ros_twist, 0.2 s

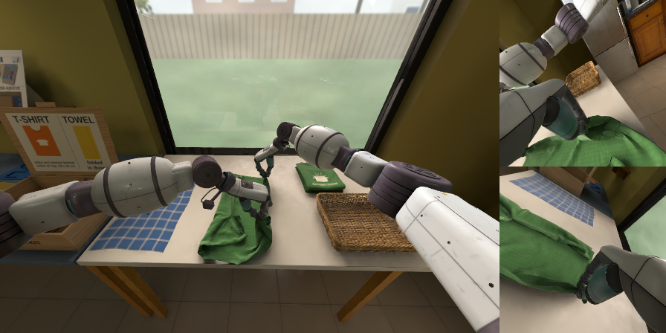R 923 -81 53, -3 -11 -99, 26 96 -11, 0, tips 21 49 154, 28 66 155, 5 61 155. L 618 -37 104, 2 -22 -98, -11 97 -22, 0, tips 17 -47 153, 26 -61 154, 5 -62 154. Base. Head 0 35. Camera 232 0 582, 82 0 -57, 0 -100 0

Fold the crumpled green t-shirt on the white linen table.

right_twist: {linear: {x: 0.007, y: 0.051, z: 0.001}, angular: {x: -0.14, y: 0.05, z: 0.00}}
right_gripper: {position: 0.000}
right_thumb: {thumb_x: 0.000, thumb_y: 0.000, thumb_z: 0.000}
right_index: {index_x: 0.000, index_y: 0.000, index_z: 0.000}
right_middle: {middle_x: 0.000, middle_y: 0.000, middle_z: 0.000}
left_twist: {linear: {x: 0.007, y: 0.102, z: -0.006}, angular: {x: -0.16, y: -0.01, z: -0.13}}
left_gripper: {position: 0.000}
left_thumb: {thumb_x: 0.000, thumb_y: 0.000, thumb_z: 0.000}
left_index: {index_x: 0.000, index_y: 0.000, index_z: 0.000}
left_middle: {middle_x: 0.000, middle_y: 0.000, middle_z: 0.000}
cmd_vel: {linear: {x: 0.000, y: 0.000}, angular: {z: 0.00}}
head: {pan: 0.00, tilt: 0.00}
